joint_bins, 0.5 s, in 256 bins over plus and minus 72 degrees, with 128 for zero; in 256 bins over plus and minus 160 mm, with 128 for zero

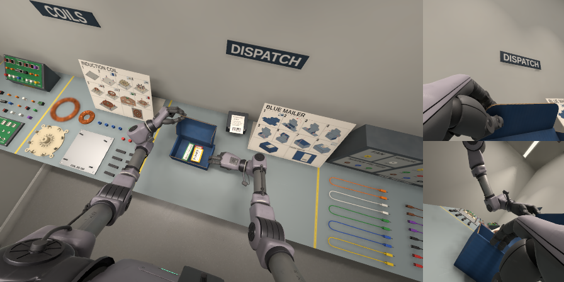R joints 18 -8 50 71 -78 -110, 420 50 919, 3 62 -78, 2 78 62, 73, tips 15 3 125, 24 91 126, 5 91 125, -11 40 66, -27 38 60. L joints 11 19 50 -48 60 91, 553 265 1088, 40 -80 -45, -72 3 -69, 0, tips 20 -47 123, 22 -63 127, 5 -59 128, -12 -43 55, -28 -40 51. Torso joints 698. Base. Camera 214 16 1786, 35 10 -93, 28 -96 0

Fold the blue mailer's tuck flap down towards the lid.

128 128 128 128 128 128 154 128 128 128 128 128 128 128 128 128 128 128 128 128 128 128 120 135 149 113 116 160 29 127 137 128 129 122 127 128 123 127 128 129 130 128 128 130 128 128 128 128
